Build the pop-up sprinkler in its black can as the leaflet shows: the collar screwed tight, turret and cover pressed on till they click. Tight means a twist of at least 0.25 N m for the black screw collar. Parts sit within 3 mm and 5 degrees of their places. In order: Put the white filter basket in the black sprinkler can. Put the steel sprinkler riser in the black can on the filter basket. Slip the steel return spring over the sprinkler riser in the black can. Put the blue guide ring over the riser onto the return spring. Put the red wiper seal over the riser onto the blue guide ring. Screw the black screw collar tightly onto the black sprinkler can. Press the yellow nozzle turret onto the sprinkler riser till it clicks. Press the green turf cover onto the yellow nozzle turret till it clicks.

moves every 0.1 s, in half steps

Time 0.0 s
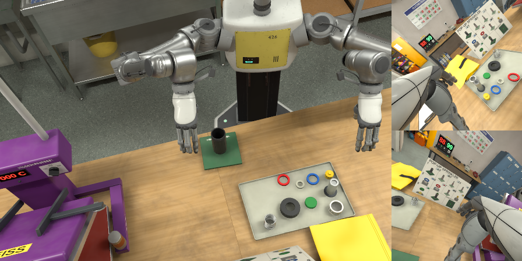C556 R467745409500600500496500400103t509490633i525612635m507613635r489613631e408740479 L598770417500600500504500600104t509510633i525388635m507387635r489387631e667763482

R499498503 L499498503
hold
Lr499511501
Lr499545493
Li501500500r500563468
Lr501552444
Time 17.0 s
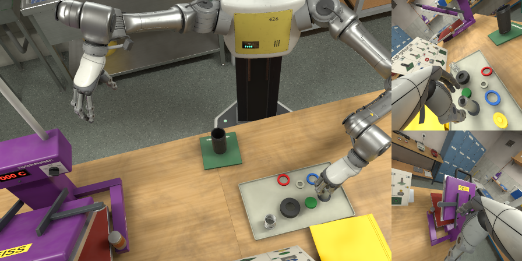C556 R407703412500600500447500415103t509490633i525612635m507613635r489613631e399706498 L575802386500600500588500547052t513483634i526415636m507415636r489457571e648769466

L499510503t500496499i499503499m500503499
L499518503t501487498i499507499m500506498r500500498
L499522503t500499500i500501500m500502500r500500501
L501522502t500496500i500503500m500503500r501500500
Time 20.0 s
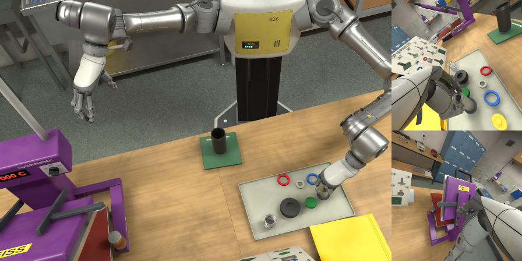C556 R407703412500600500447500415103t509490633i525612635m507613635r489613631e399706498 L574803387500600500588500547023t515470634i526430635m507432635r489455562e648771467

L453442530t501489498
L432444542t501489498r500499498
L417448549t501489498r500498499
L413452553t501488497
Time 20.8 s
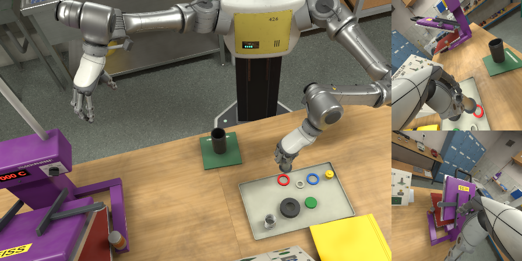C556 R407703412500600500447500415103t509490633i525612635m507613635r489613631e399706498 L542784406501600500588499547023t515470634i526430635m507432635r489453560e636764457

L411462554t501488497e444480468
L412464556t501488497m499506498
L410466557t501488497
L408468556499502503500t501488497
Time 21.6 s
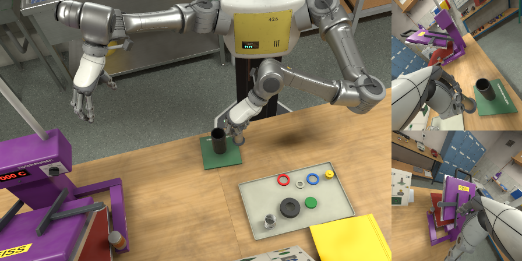C556 R407703412500600500447500415103t509490633i525612635m507613635r489613631e399706498 L500771430500600500588500547022t515470634i526430635m506432635r489453560e606756446

L412482556t501488497
L419488551t501488497
L437500539t501488497
L464514525t501488497
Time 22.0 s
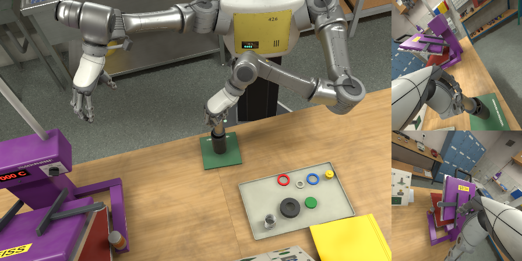C556 R406703412500600500447500415103t509490633i525612635m507613635r489613631e399706498 L484771439500600500589500547022t515470634i526430635m506432635r489453560e590753444

L486516512t501488497
Lt501488497
Lt501488497
L502498503t500488497
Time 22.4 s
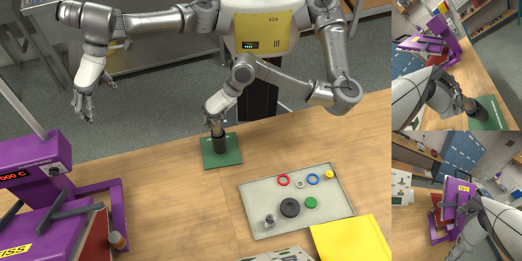C556 R407703412500600500447500415103t509490633i525612635m507613635r489613631e399706498 L483773439500600500588500547022t515470634i526430635m506432635r489453560e588755444

Lt500488497
L501502502502500499500t500488497
L504506499503500498500t500488497
L507510500505500497500t500488497
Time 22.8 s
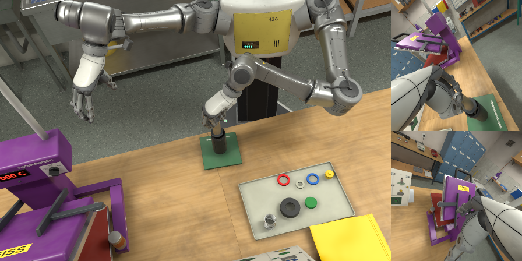C556 R407703412500600500447500415103t509490633i525612635m507613635r489613631e399706498 L483774439501600501589498547022t515470634i526430635m506432635r489453560e588755444

L506510501t500488497
L504510502t500488497
L502508503t500488497
L502514503t500488497
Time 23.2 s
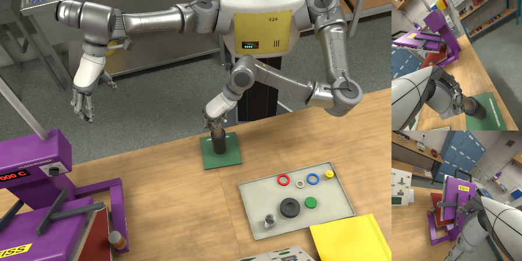C556 R407703412500600500447500415103t509490633i525612635m507613635r489613631e399706498 L483776439502600503588497547022t515470634i526430635m506432635r489453560e588756444

L502522503t500488497
L501534502t500488497
L501546502t500488497
L504552502t500488497
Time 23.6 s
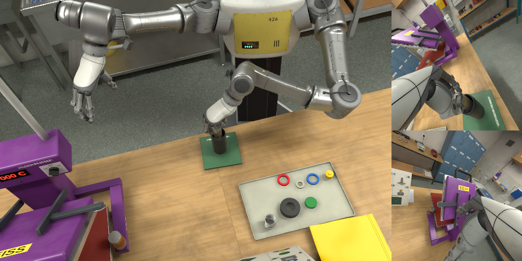C556 R407703412500600500447500415103t509490633i525612635m507613635r489613631e399706498 L483785439502600503588497546022t515470634i526430635m506432635r489453560e589761445

L504548502t500488497
L504534502t500488497
L502514503t500488497
Lt500488497
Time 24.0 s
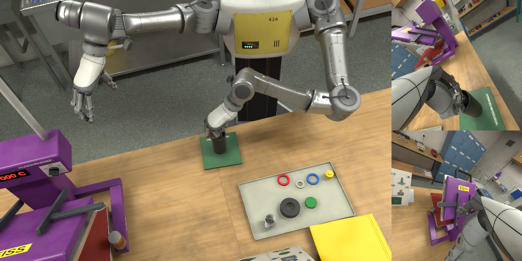C556 R407703412500600500447500415103t509490633i525612635m507613635r489613631e399706498 L483791439502600503589497546022t515470634i526430635m506432635r489453560e590766446

Lt500488497
Lt500488497
L503498501t500494498i500503499m500503499
Lt500499500i500501500m500501500
Lt500501500i500499500m500499500
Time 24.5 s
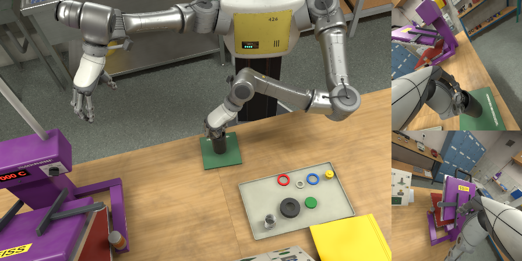C556 R407703412500600500447500415103t509490633i525612635m507613635r489613631e399706498 L483791439502600503588497546024t515471634i526430635m506432636r489453560e590766446

hold
Lt500501500i500498500m500499500
Lm500498500
Lt499504500i500495500m500494500r500501501
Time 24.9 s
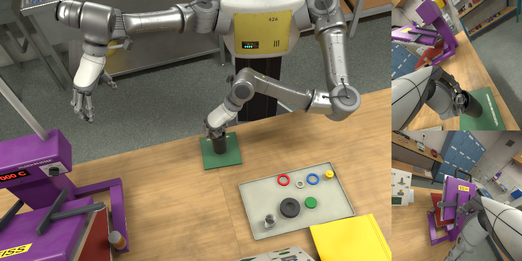C556 R407703412500600500447500415103t509490633i525612635m507613635r489613631e399706498 L483791439502600503588497547027t515472634i526428635m506430636r489453560e590766446

Lt499507500i500490500m500490500r500502505
Lt499509500i500485500m500488500r500503507
Lt498510500i499483500m500484500r500503507
Li500493500m501486500r500501505
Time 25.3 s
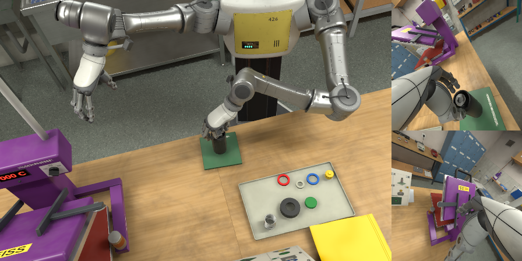C556 R407703412500600500447500415103t509490633i525612635m507613635r489613631e399706498 L483791439502600503588497547054t513483634i525411635m506414635r489457568e590766446

Li500499500m500495500r500500504
L502498503i500503500m500501500
Lm500503500
hold
Lm500501500
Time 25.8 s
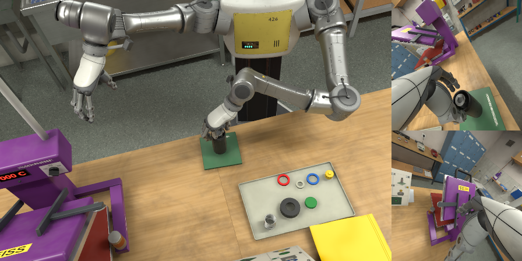C556 R407703412500600500447500415103t509490633i525612635m507613635r489613631e399706498 L483791439502600503588497546056t513485634i525413635m507413635r489456571e590766446

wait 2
L504488499
L507472493
L518468473
L534476443
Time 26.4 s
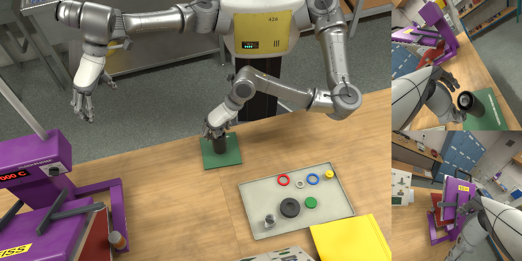C556 R407703412500600500447500415103t509490633i525612635m507613635r489613631e399706498 L484788438502600502588497546056t513485634i525413635m507413635r489456571e591764445

L547486419498500501500
L553496410
L554502409
L553504408
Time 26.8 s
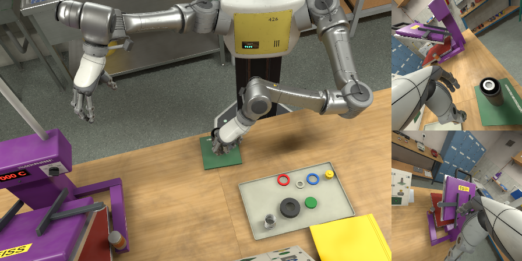C556 R407703412500600500447500415103t509490633i525612635m507613635r489613631e399706498 L495786418501600502589498546056t513485634i525413635m507413635r489456571e599762445

L553508410
L551512412497498499500
L551518412
L553522410497500502500
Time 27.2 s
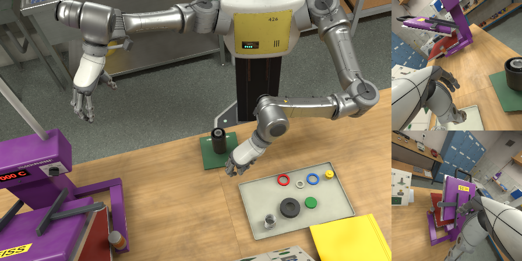C556 R407703412500600500447500415103t509490633i525612635m507613635r489613631e399706498 L505789398502600502588497547056t513485634i525413635m507413635r489456571e603761446

L551526412497500502500
L550528414
L549528416
L549528416
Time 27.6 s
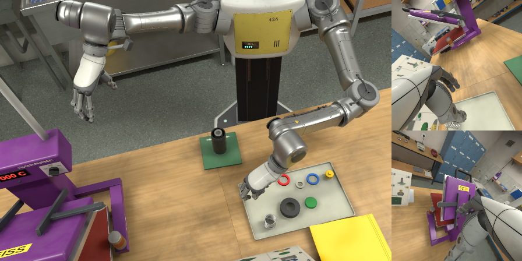C556 R407703412500600500447500415103t509490633i525612635m507613635r489613631e399706498 L515795379501600501588498547056t513485634i525413635m507413635r489456571e603762446

L545534418
L541540426496500501500
L533544446
L520540472
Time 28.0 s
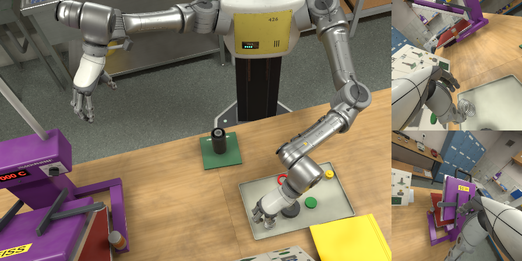C556 R407703412500600500447500415103t509490633i525612635m507613635r489613631e399706498 L524804363500600501589499546056t513485634i525413635m507413635r489456571e596762445

L507530493
L503512501
hold
hold
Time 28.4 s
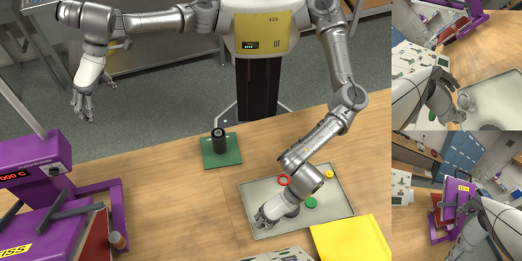C556 R407703412500600500447500415103t509490633i525612635m507613635r489613631e399706498 L525808362501600500589500547056t513485634i525413635m507413635r489456571e595764445

hold
hold
L502506503
L502514503e490500500
L502522503
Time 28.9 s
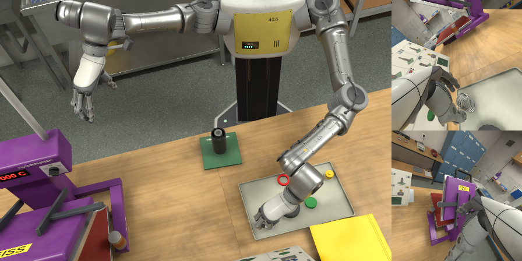C556 R407703412500600500447500415103t509490633i525612635m507613635r489613631e399706498 L524810362501600500588500547056t513485634i525413635m507413635r489456571e595764445

L502522503
L502520503
L502514503
hold
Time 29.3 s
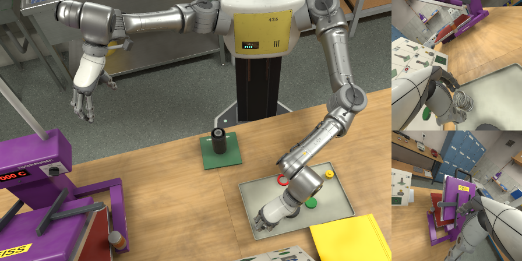C556 R407703412500600500447500415103t509490633i525612635m507613635r489613631e399706498 L524814361501600500588500547056t513485634i525413635m507413635r489456571e594766446

hold
L502498503
hold
Lt500499500i500502500m500502500
Lt501495500i500505500m500505500
Lm500505500
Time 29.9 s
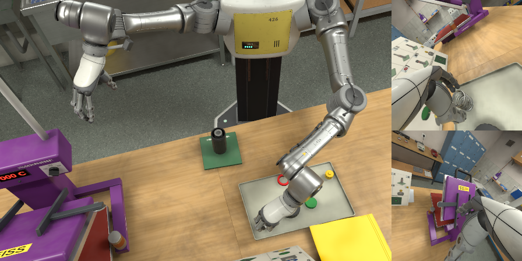C556 R407703412500600500447500415103t509490633i525612635m507613635r489613631e399706498 L524814361501600500588500547053t513484634i525415635m507415635r489456571e594766446

Lt501495500i500505500m500505500
Lt501495500i500505500m500505500
Lt501495500i500505500m500505500
Lt501496500i500504500m500505500
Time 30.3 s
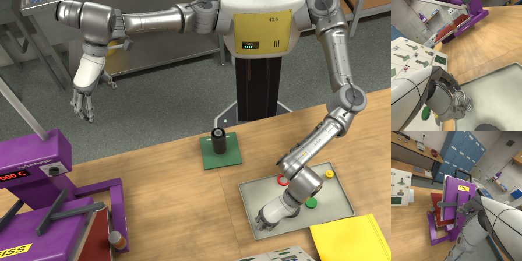C556 R407703412500600500447500415103t509490633i525612635m507613635r489613631e399706498 L524814361501600500588500547039t514478634i525422635m507422635r489456571e594766446

Lt501495500i500504500m500505500
Lt501495500i500504500m500505500
Lt500499500i500501500m500501500
Lt500494499i500502500m500502499r500500499
Lt501489497i500504499m500504498r500500497
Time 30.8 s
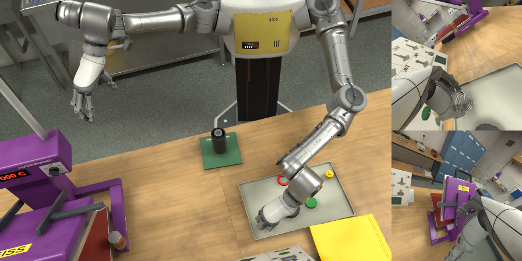C556 R407703412500600500447500415103t509490633i525612635m507613635r489613631e399706498 L524814361501600500588500547035t514476635i526424636m507425636r489456571e594766446

Lt501487497i499505499m500505498
Lt501489497r500500497
L502496503t501488497i499507498m500507498r500500497
L501486504t501488497r500500497
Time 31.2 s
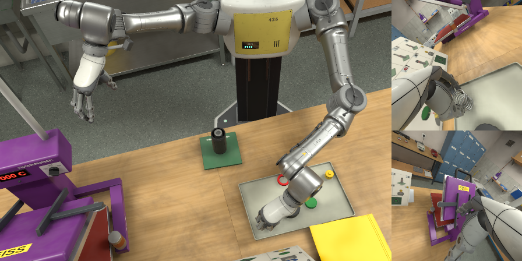C556 R407703412500600500447500415103t509490633i525612635m507613635r489613631e399706498 L524814361501600500588500547033t515474634i525424635m507426635r489456567e594766446

L500474507t501488498r500499497
L494458519500506500500t501488498i499506499m500506498r500499497
L485446535500512500500t501488498r500499497
L475440556500516500500t501487497r500499497
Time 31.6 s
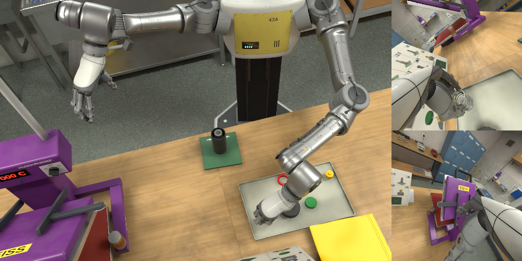C556 R407703412500600500447500415103t509490633i525612635m507613635r489613631e399706498 L522807365501600499590500543033t514474634i526424635m507426635r489455563e597764445

L466440574501518502500t501487498
L459444584501520502500t501488498r500499498
L456446588501522502500t501488498r500499499e511482498
L456448588502522499500t501488497
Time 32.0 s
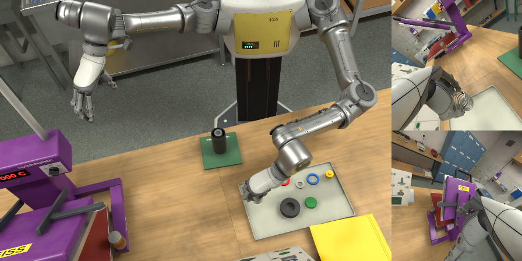C556 R407703412500600500447500415103t509490633i525612635m507613635r489613631e399706498 L514795381500600499595500530033t514474634i526424635m507426635r489454560e602762446

L456450588502522499500t501488497
L456454588503522501500t501488497
L455454589503522501500t501488498
L454456592503520501500t501488498
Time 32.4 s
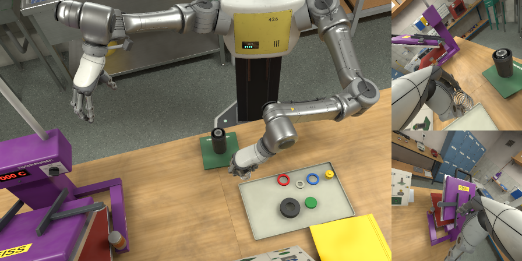C556 R407703412500600500447500415103t509490633i525612635m507613635r489613631e399706498 L504786399500600499599500515033t514474634i526424635m507426635r489454560e602758445

L453458593501520502500t501488498
L453464593503522501500t501487498
L453468593502522499500t501488498
L454472595500522500500t501488497
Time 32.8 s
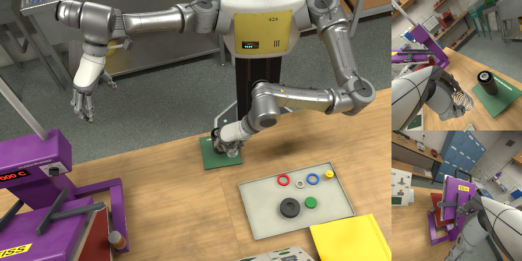C556 R407703412500600500447500415103t509490633i525612635m507613635r489613631e399706498 L494778418500600499600500500033t514474635i526424635m507426635r489454560e597756444

L454476595501522502500t501488497
L456484588503520501500t501488497
L461492578503520501500t500488498
L475508551500516500500t500488498
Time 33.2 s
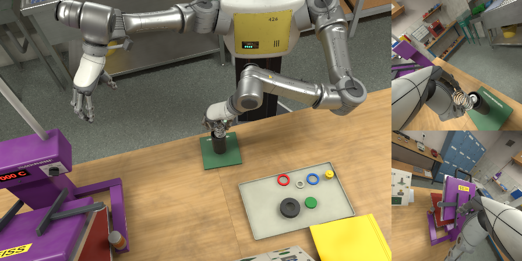C556 R407703412500600500447500415103t509490633i525612635m507613635r489613631e399706498 L485775436500600499599500485033t514474634i526424635m507426635r489454560e590755444

L488518528500512500500t500488498
L498514511t500487497
L503504505501502502500t500487497
Lt500487497
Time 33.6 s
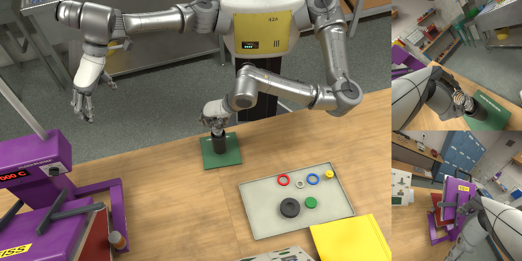C556 R407703412500600500447500415103t509490633i525612635m507613635r489613631e399706498 L483778439500600499598500479033t514474634i526424635m507426635r489454560e589757444

Lt500488498
L501498502t500488498
L503502501t500488498
L506508498t500487497
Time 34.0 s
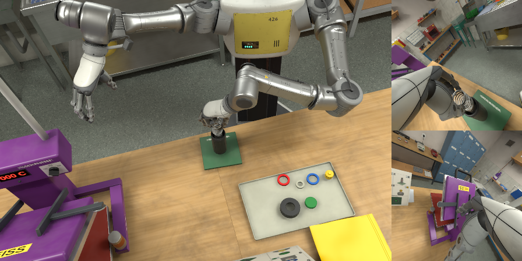C556 R407703412500600500447500415103t509490633i525612635m507613635r489613631e399706498 L483778439500600500598500479033t514474635i526424635m507426635r489454560e589757444

L506510498t500487497
L504510499t500487497
L501508502t500488497
L502510503t500488497
